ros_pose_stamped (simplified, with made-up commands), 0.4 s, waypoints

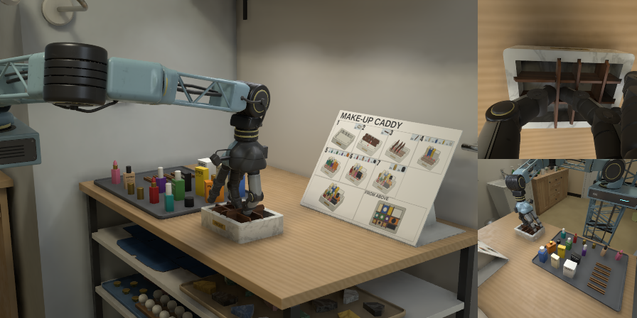R 609 -356 67, -1 7 -100, -9 99 7, 0, tips 0 -13 176, 30 101 175, 0 11 178, -30 95 176. Camera -156 -1680 544, 48 85 -22, 87 -50 -1
pose: {position: {x: 0.6089, y: -0.3556, z: 0.0670}, orientation: {x: 0.043, y: -0.998, z: -0.036, w: 0.005}}
gripper: {position: 0.0002}
thumb: {thumb_x: 0.0000, thumb_y: -0.0129, thumb_z: 0.1756}
index: {index_x: 0.0303, index_y: 0.1008, index_z: 0.1748}
middle: {middle_x: 0.0000, middle_y: 0.0106, middle_z: 0.1782}
ring: {ring_x: -0.0303, ring_y: 0.0953, ring_z: 0.1759}

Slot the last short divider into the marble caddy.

pose: {position: {x: 0.6090, y: -0.3556, z: 0.0671}, orientation: {x: 0.043, y: -0.998, z: -0.036, w: 0.005}}
gripper: {position: 0.0039}
thumb: {thumb_x: 0.0000, thumb_y: -0.0143, thumb_z: 0.1746}
index: {index_x: 0.0303, index_y: 0.1041, index_z: 0.1727}
middle: {middle_x: 0.0000, middle_y: 0.0131, middle_z: 0.1776}
ring: {ring_x: -0.0303, ring_y: 0.0988, ring_z: 0.1739}
